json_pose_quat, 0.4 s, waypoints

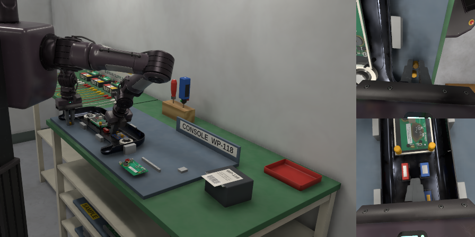R 375 -225 34, 31 41 -86, 80 -59 1, 0. L 401 9 29, 1 0 -100, -80 59 -1, 12. Base. Camera -1026 -920 664, 90 26 -34, 29 -96 4
{"right": {"position": [0.375, -0.225, 0.034], "rotation": [0.118, -0.860, -0.435, -0.241], "gripper": 0.000}, "left": {"position": [0.401, 0.009, 0.029], "rotation": [0.004, -0.451, 0.893, -0.001], "gripper": 0.012}, "base": [0.000, 0.000, 0.000]}

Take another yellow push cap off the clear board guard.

{"right": {"position": [0.374, -0.225, 0.023], "rotation": [0.119, -0.862, -0.434, -0.233]}, "left": {"position": [0.403, 0.008, 0.028], "rotation": [0.003, -0.451, 0.893, 0.000], "gripper": 0.024}}
